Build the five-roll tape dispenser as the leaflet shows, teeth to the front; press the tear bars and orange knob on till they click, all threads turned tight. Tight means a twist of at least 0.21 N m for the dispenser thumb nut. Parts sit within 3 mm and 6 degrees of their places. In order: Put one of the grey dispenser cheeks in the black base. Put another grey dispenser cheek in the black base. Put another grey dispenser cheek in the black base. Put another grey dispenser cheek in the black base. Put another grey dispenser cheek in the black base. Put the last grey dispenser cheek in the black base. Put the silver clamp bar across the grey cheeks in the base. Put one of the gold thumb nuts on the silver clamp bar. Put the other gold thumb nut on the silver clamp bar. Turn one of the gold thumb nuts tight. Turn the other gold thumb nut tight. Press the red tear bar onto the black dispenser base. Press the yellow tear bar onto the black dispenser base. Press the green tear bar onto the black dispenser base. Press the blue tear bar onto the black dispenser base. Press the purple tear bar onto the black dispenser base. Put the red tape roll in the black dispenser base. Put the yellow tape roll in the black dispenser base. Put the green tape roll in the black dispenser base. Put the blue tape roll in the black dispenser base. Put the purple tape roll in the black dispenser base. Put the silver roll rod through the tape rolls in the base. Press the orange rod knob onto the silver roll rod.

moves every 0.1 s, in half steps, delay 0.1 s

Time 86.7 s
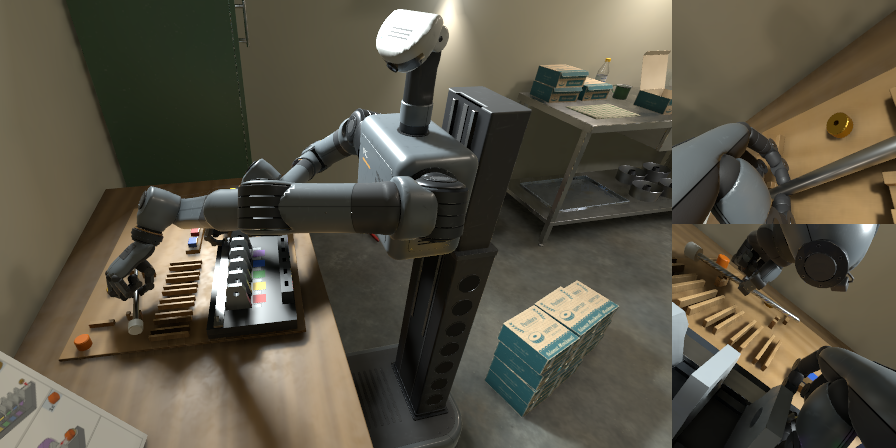C535 R427659457495600500401495484008t517529608i525560610m506545563r486543556e489633543 L389659406515597480571504570000t516467607i524448608m506455563r486457556e472585384

hold
L501500498500504500500
L500500500500510500500
Rt503513494i499488492 L500502500500514500500
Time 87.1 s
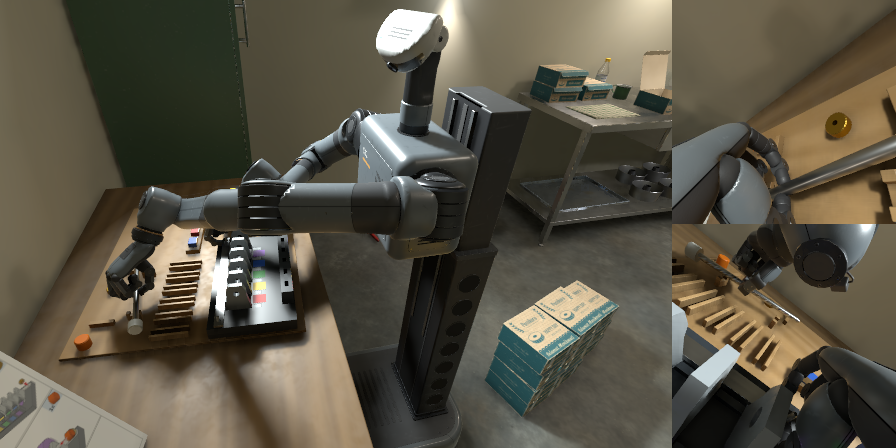C535 R427659458495600499401495484008t517529608i525560610m506545563r486543556e489633543 L389659406514597480573504568000t516467607i524448608m506455563r486457556e473585384

L500502500500518500500
L498502499500518500500
L500502500500518500500
L500502500500516500500
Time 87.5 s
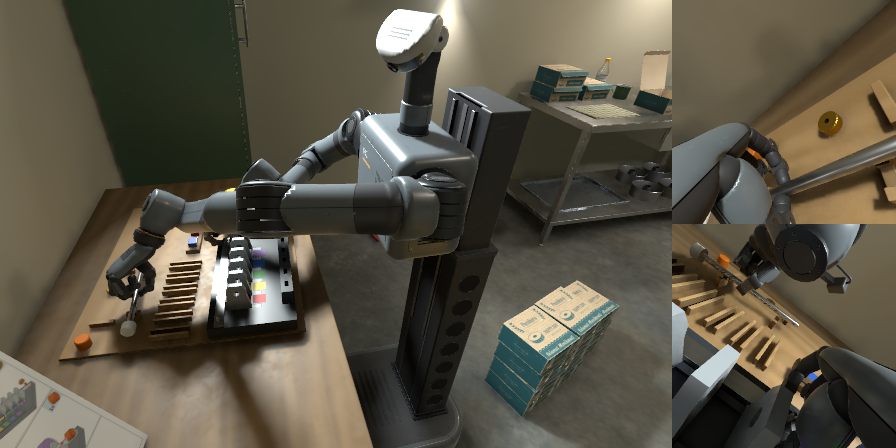C535 R427659457495600499401495484008t517529608i525560609m506545563r486543556e489633543 L388660406511597478581504558000t516467607i524448608m506455563r486457556e473583380

L500502500500512500500
hold
hold
hold
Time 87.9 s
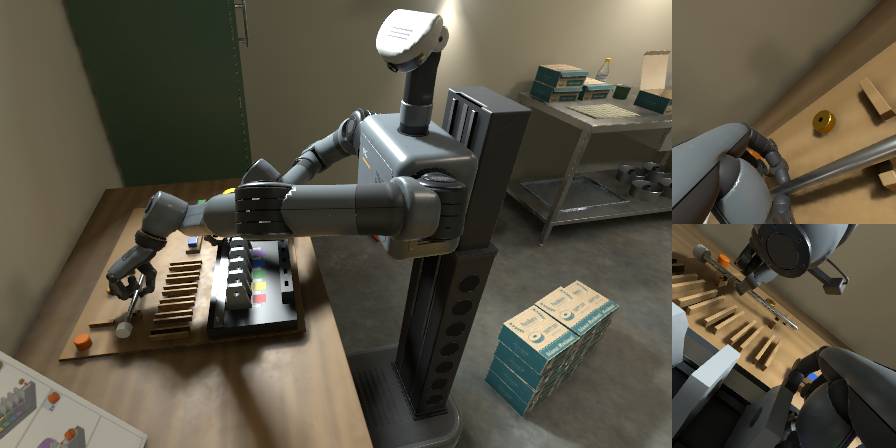C535 R427659458495600499401495484008t518529608i525560609m506545563r486543556e489633543 L388660406510597477585504552000t516467607i524448608m506455563r486457556e473582377

hold
L501502498500502500500
L501506498
L502510501
L502512501
L500510500
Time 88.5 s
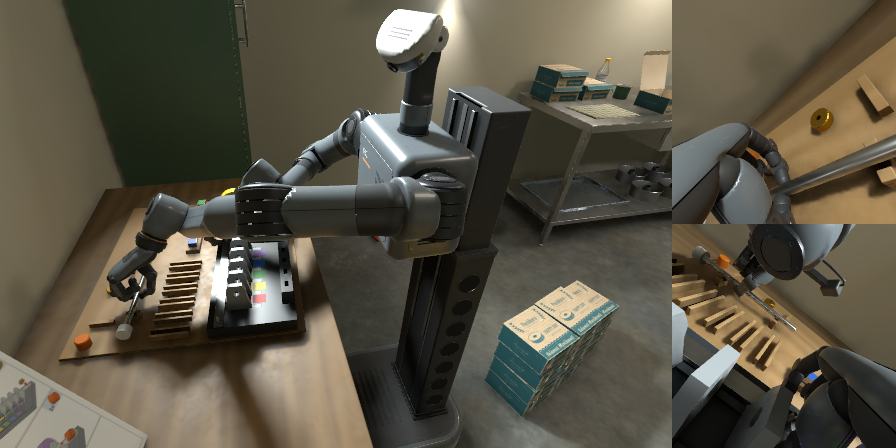C535 R427659457495600500401495484008t518529608i525560609m506545563r486543556e489633543 L388661406510597477586504552000t516467607i524448608m506455563r486457556e473583377

Lt510478486i499519486
hold
hold
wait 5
R500498500500500500500t501507498i499494497 Lt505488494i499510494
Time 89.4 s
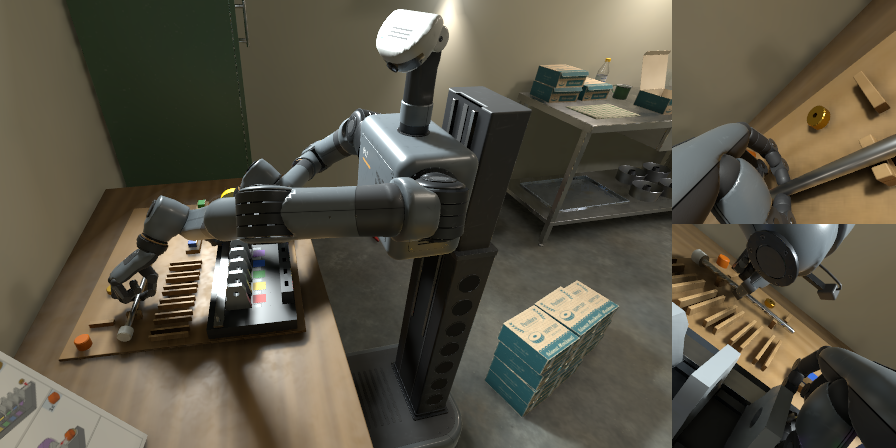C535 R427659457495600499401495484008t518529608i525560609m506545563r486543556e489633543 L388663406509597477586504552000t516467607i524448608m506455563r486457556e473584377

R500496500t499500500i500499500 L500500500500502500500t500499500i500501500
R500494500t500499500i500501500 L500500500500500500500t500501500i500499500
R500490500t500498500i500502500 Lt501501500i500499500
R500478500t500497500i500503500 Lt501501499i500499499
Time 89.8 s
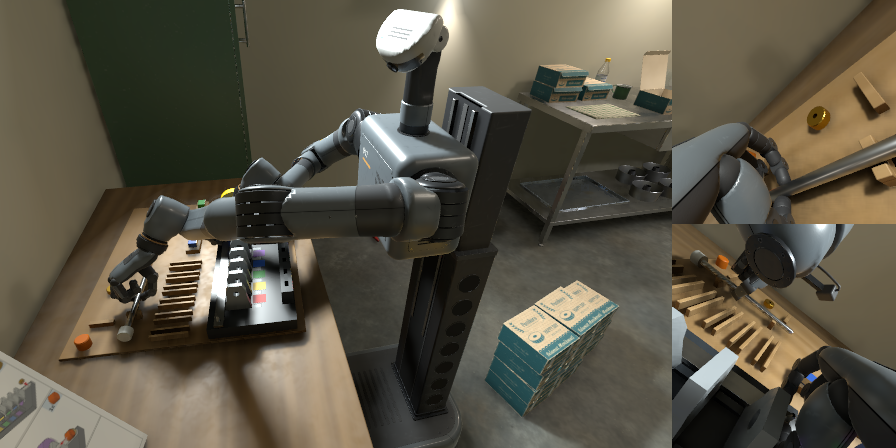C535 R427658458495600500401495484008t517528608i525560609m506545563r486543556e489633543 L388663406509597477586504551002t515469608i525446609m506455563r486457556e473584377

R500464500t500494500i501508500m500499504r500499504 L500500500500502500500t501502499i500498499
R500454500t500493501i501510500m500498507r500498506 Lt501508501i501489500m500501504r500501504
R500456500t500496500m500498507r500498507 L500496500500500500500t501508501i501487500m500500506r500501505
R500474500i500503499m500500506r500499505 L500494500t501504500i501492500m500499507r500501505
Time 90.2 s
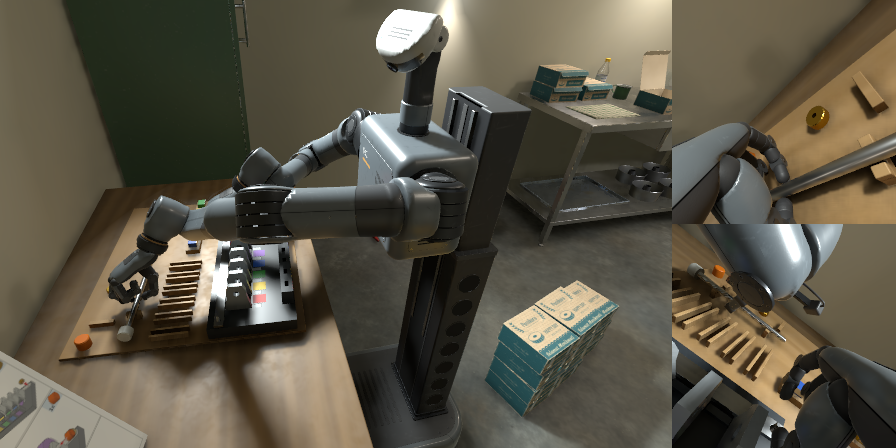C535 R427650457495600499401495484019t517521609i526569610m506543568r487541561e486631543 L388663406509597477586504551010t516474608i525439608m506456566r487458558e473584377

R500492500t500501499m500501505r500500504 L500492500t501498500m500500506r500501505
Rr500500503 L500484500t501496500i500501501m500501505r500501505
L500474500m500501504r500501504
Rm500500501 L501470498t500498500
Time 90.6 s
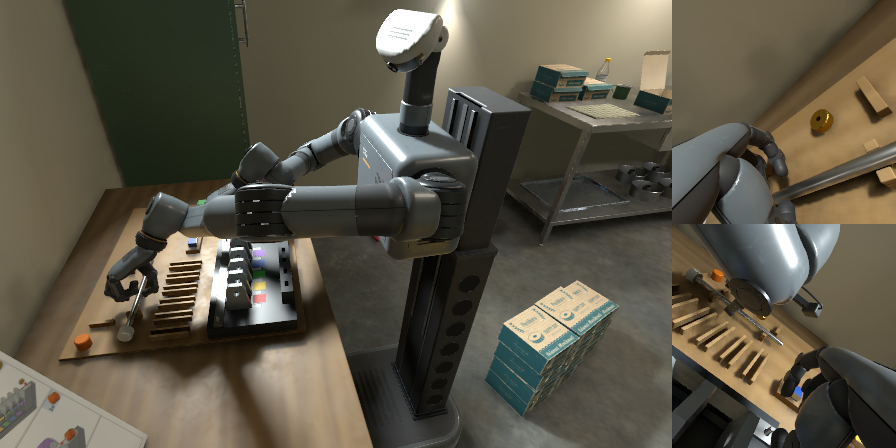C535 R427648457495600499401495484019t517521608i526571609m506544574r487540566e485631542 L388660406509597477586504551012t517474608i526434609m506456573r487459565e473583377

L500474500
L500484500
hold
hold
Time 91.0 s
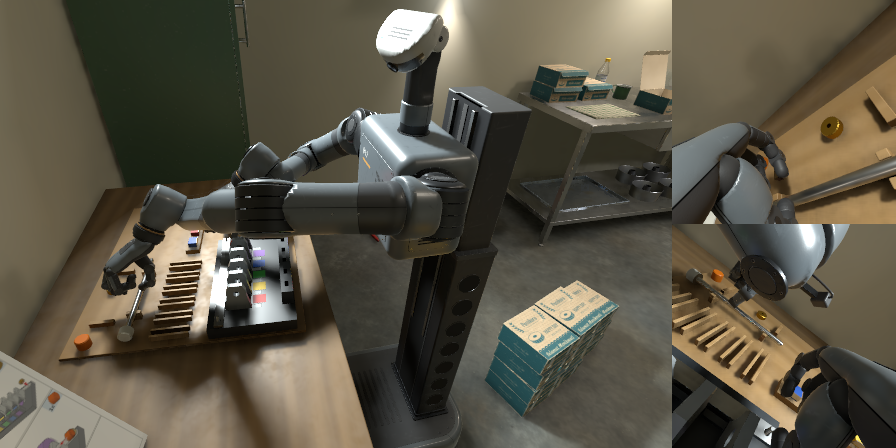C535 R427648457495600499401495484019t517522608i526571609m506544575r487540567e485631542 L388655406509597477586504551011t517473608i526435609m506456575r487460566e474580376

hold
Lt500501501i500499502m500500501
Lt500506508i501491510m500499512
Lt499521514i502475515m500486533
Lt500531514i503467512m500456546
Lt500533506i502473504m500442536
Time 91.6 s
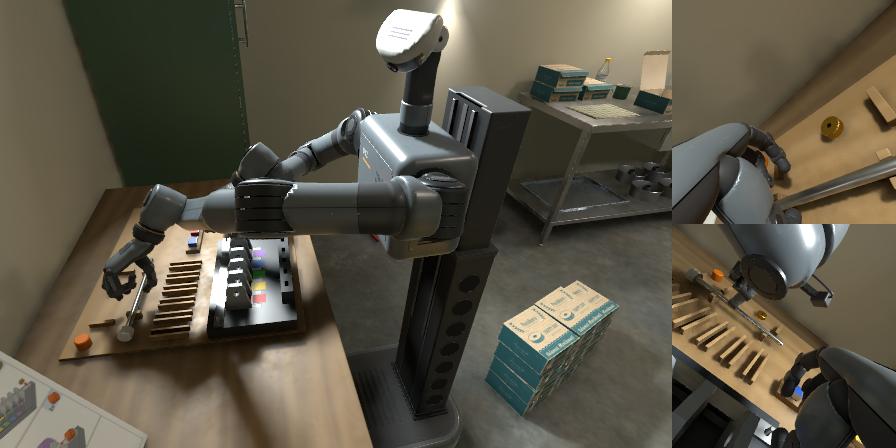C535 R427648457495600499401495484019t517522608i526571609m506544575r487540567e485631542 L388655406509597477586504551035t517486619i527417623m506451599r487460566e474580376

Lm500453516
Li501494498m500474501
hold
hold
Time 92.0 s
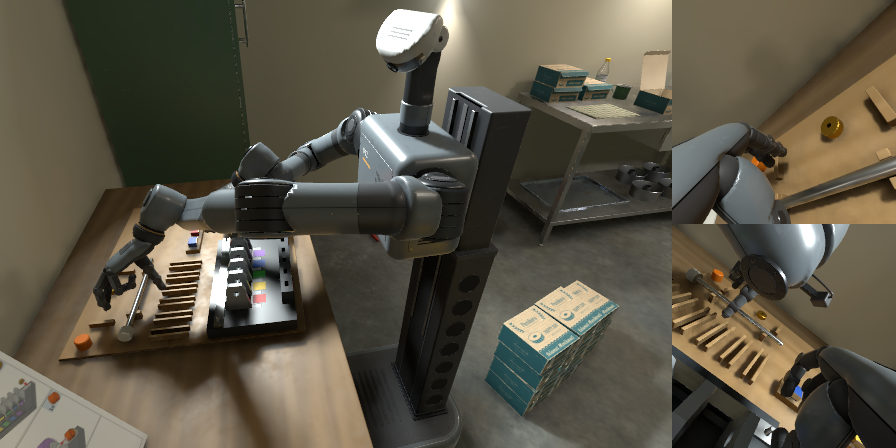C535 R427648457495600499401495484019t517522608i526571609m506544575r487540567e485631542 L388655406509597477586504551096t517512622i529396624m506395625r487460566e474580376

hold
Rt500499501i500501502
Rt500495507i500508510m500501510
Rt499484514i501520515m500511530
Rt499472514i502526513m500539546
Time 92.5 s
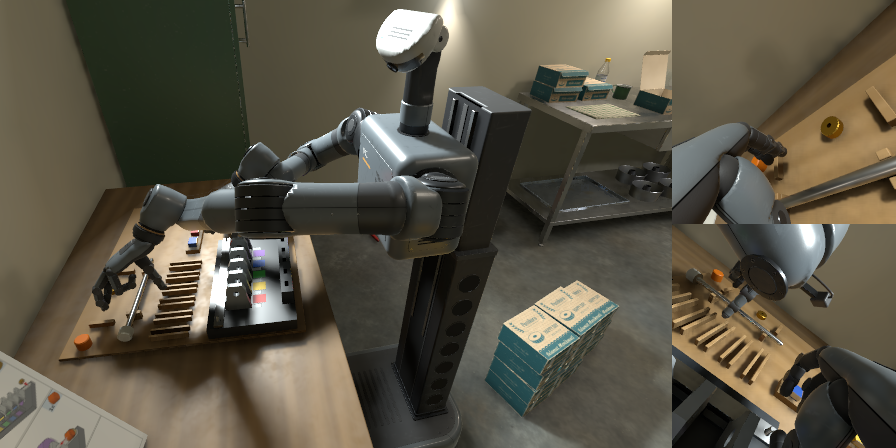C535 R427648457495600499401495484025t517519612i526576616m506544581r487540567e485631542 L388655406509597477586504551096t517513622i529396624m506393624r487460566e474580376

Rt500472507i502525504m500553538
Rt501481500m500545519
Ri501507498m500528502
Rm500515499
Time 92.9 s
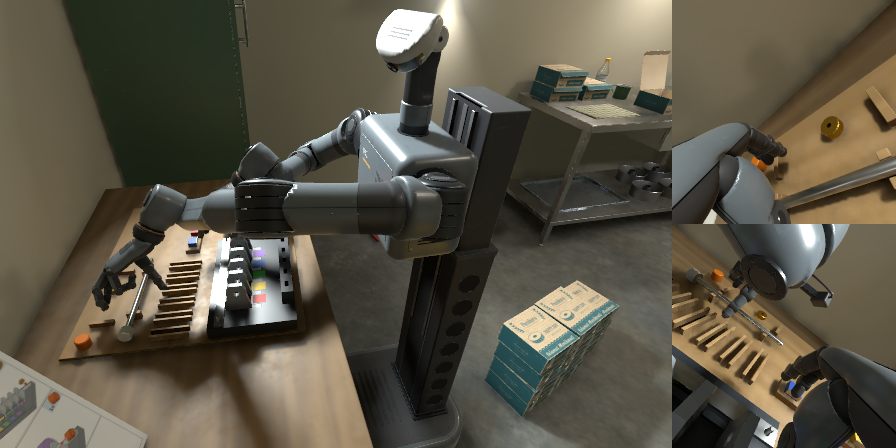C535 R427648457495600499401495484095t517489623i529604624m506596626r487540567e485631542 L388655406509597477586504551096t517513622i529396624m506393624r487460566e474580376

Rm500508499
hold
hold
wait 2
Le499522491
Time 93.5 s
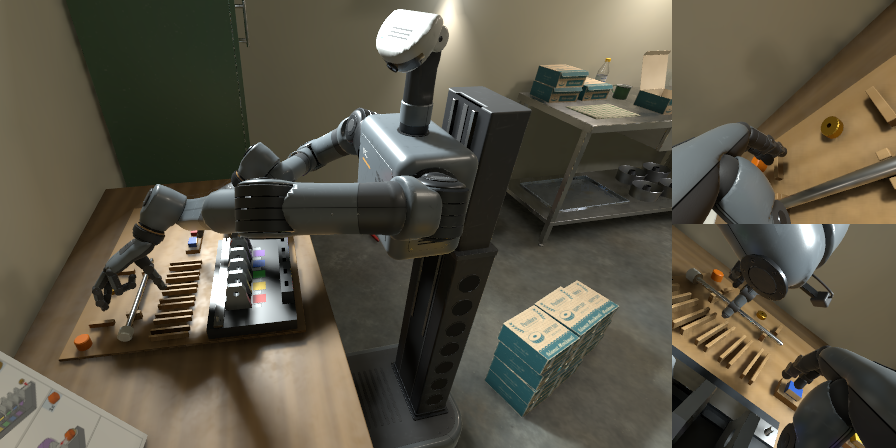C535 R427648457495600499401495484096t517487622i529606623m506607624r487540567e485631542 L388655406509597477586504551096t517513622i529396624m506393624r487460566e474580376

L501500503e501546479
Re500502500 Le503556480
Le506560483
R500498500 Le506556489
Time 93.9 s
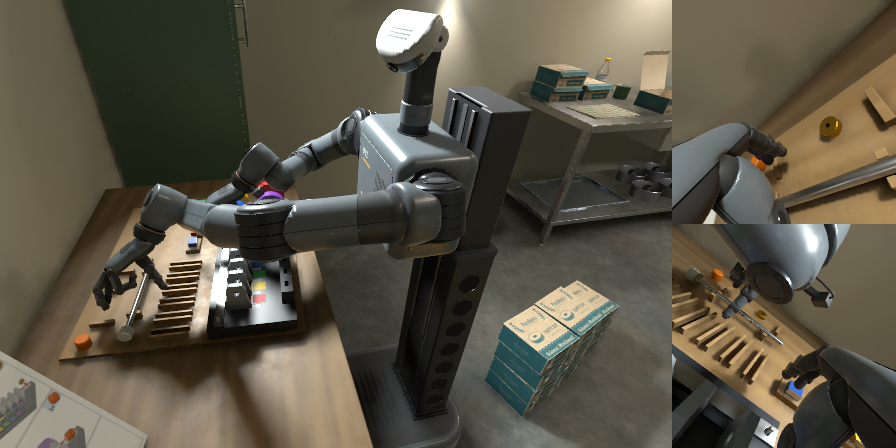C535 R427648457495600499401495484096t517487622i529606623m506607624r487540567e485631542 L388655406509597477586504551096t517513622i529396624m506393624r487460566e474591372

Le508558495
Le507544498
hold
hold
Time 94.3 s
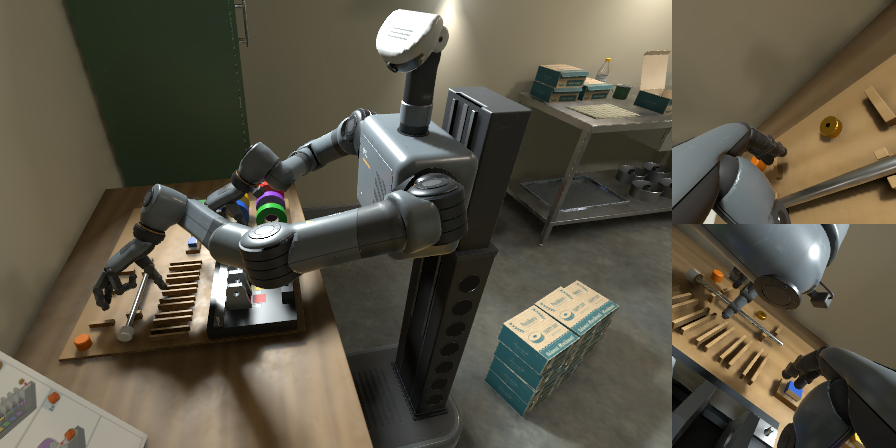C535 R427648457495600499401495484096t517487622i529606623m506607624r487540567e485631542 L388655406509597477586504551096t517513622i529396624m506393624r487460566e475599371

L501500498
hold
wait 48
R494486504500498500500t500502500i499494501m500497500 L497484503502500501500t500492501i500501500m500503500
R486472510501496498500t500507502i499487502m500492500 L487472508506504502500t500487501i499507500m500508500
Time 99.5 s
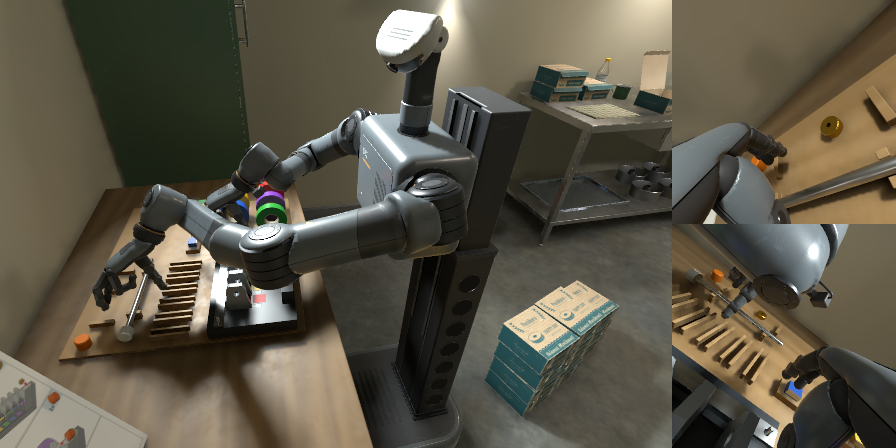C535 R427648457495600499401495484096t517487622i529606623m506607624r487540567e485631542 L388655406509597477586504551096t517513622i529396624m506393624r487460566e475599371

R477462522501492498500t500512501i498484501m500488500 L457476525515516505500t500483501i499510500m500513500
R471458534503490499500t500515501i499486500m500488500 L430488541524528511500t500486500i499510499m500513500
R471464551503490499500t500512500i499488500m500488500 L419502547528530512500t500486500i499509499m500512500
R471474568501490498500t499511500i499488500m500488500e531468543 L425512543528528512500t500487500i499512500m500512500
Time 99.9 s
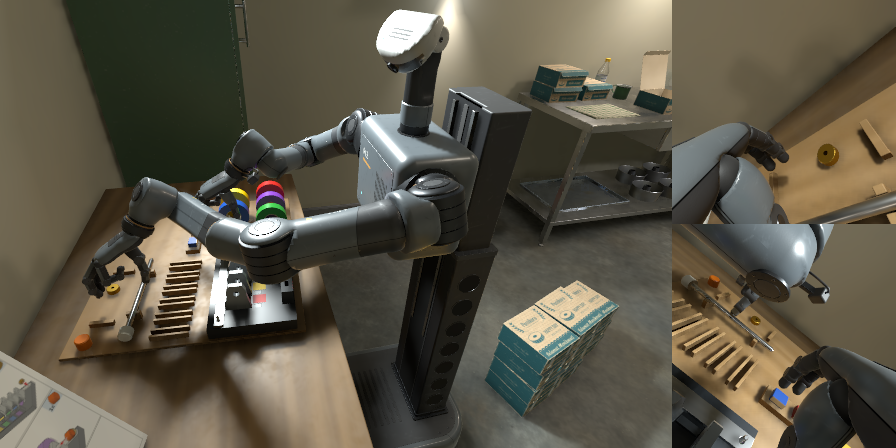C535 R423640462496600500402496479076t517499624i527589625m506595624r487540567e484627544 L380651411503599486591503541073t517496623i528407625m506406624r487460566e475598374

R472482577500488500500t499513500i499489500m500488500 L454522528518518509500t500495500i499513500m500512500
R475484580500488500500t500512500i500495500m500488500 L483528511t500496500i499511500m500512500
R479486582500488500500t500501500m500499500 L497520501t500497500i500505500m500505500
R482488585500486500500t501506499i500495499m500497499r500500499 L500506500502500501500i500503500m500505500
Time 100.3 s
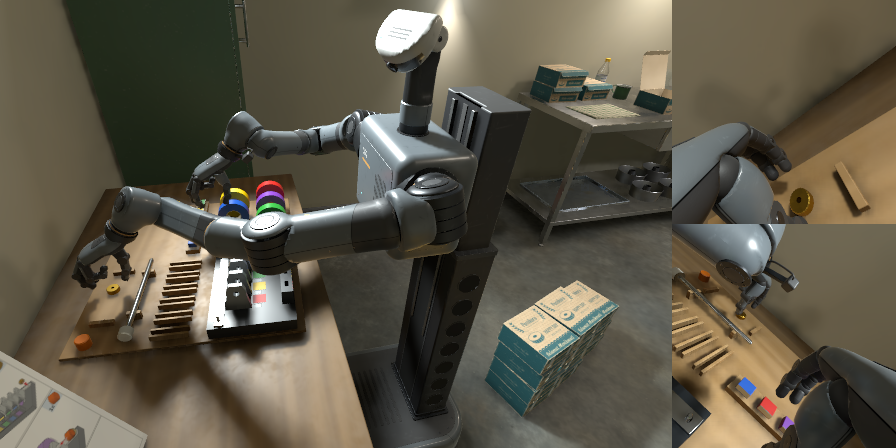C535 R417635478497600500405497470048t517514624i526577625m506580624r487540567e492621553 L369655418497600499596503529048t517486623i526422625m506420624r487460566e474601381

R488490587502486501500t500502500i500498500m500496500r500500501 Lt500497500
R496492588502484501500t500504500m500495500r500500501 L500500500t500494499i500504499m500504499
R505496587500482500500t500503500i500499500m500499500r500500501 Lt500499500i500501500m500501500
R512498585501480498500t501512498i500494499m500496499r500500497e549514507 Lt500494500i500503500m500503500
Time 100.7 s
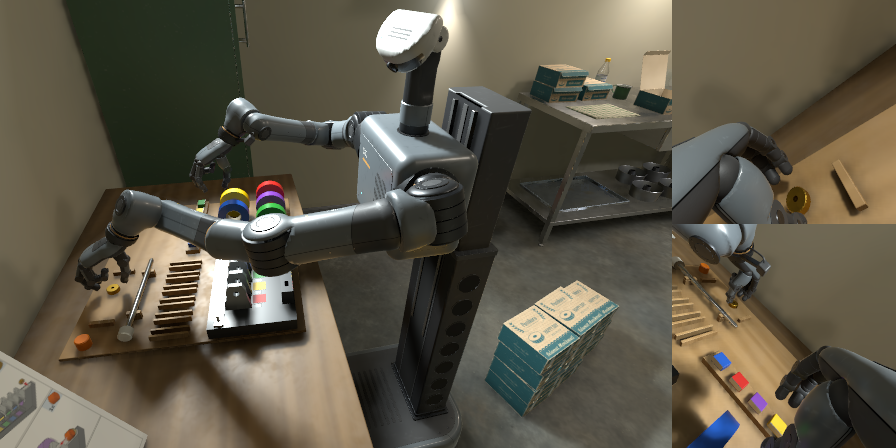C535 R414633497496600500409497460041t517518624i526574624m506576624r487540567e504619559 L369656418497600500596503529039t517481623i526425624m506425624r487460566e474602381

R514500584503478499500t499500500i500501500m500499500r500500499 Lt500502501i500499501m500499501
R519502581503478499500t500497501
R528514570503480499500t499494501 Li500498500
R534526553500482500500r500500501 L500500500m500499500
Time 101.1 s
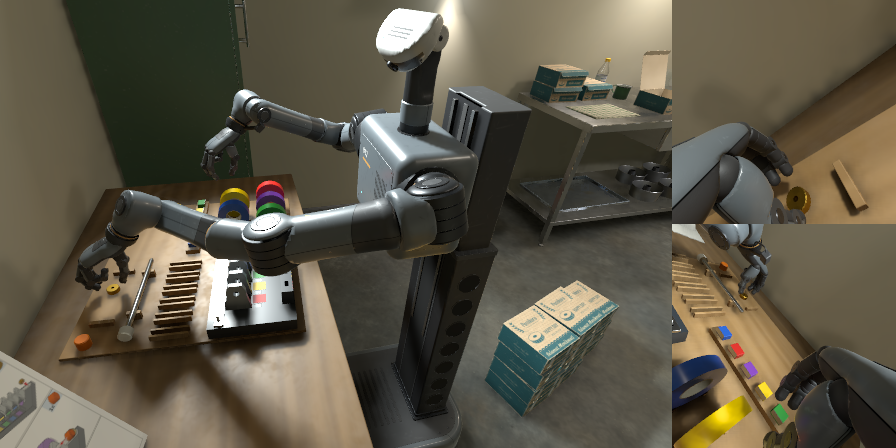C535 R418633515497600500416497445037t517521623i526574624m506574624r487540566e514622561 L369656418497600500596503529038t517480624i526426625m506426625r487460566e474602382

R539538527500488500500
R539546504501492498500
R530548494
R517552495
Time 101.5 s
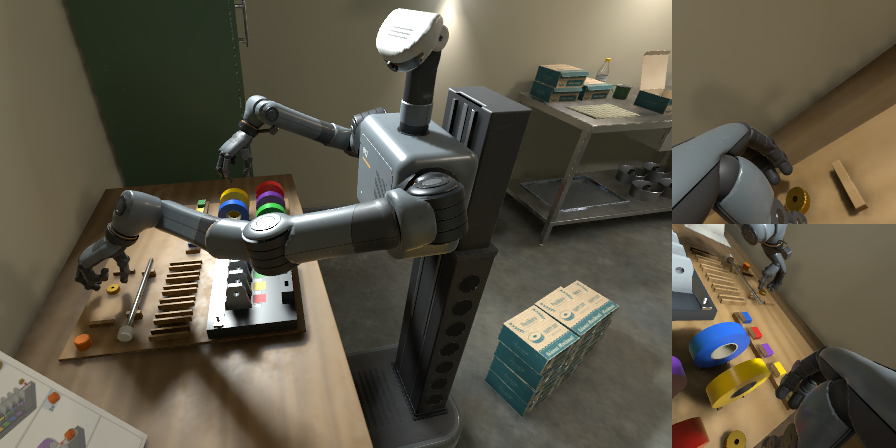C535 R426641522497600499422497437040t517518624i526575624m506574624r487540567e524627559 L369656418497600500596503529040t517481624i526425625m506425625r487460566e474602382

R507552498
R503552499
R500546500498500499500
R500536500
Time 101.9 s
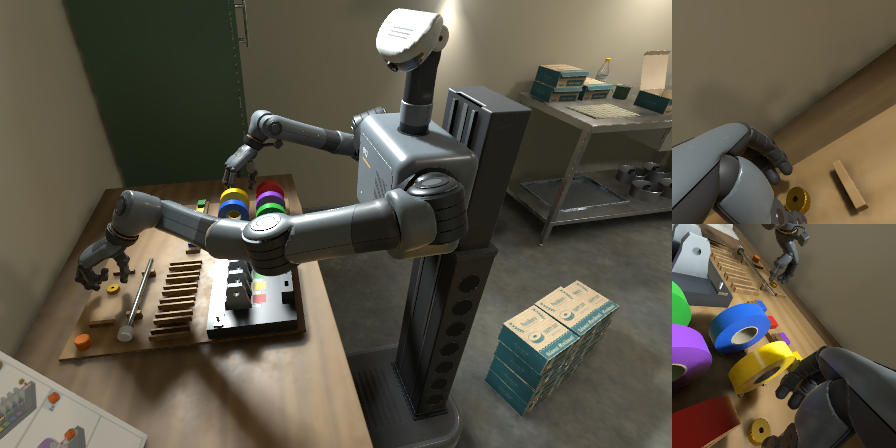C535 R428654522498600499422498437040t517518624i526575624m506574624r487540567e530631557 L369656418497600500596503529040t517481624i526425625m506425625r487460566e474602382

R501520498
hold
hold
hold
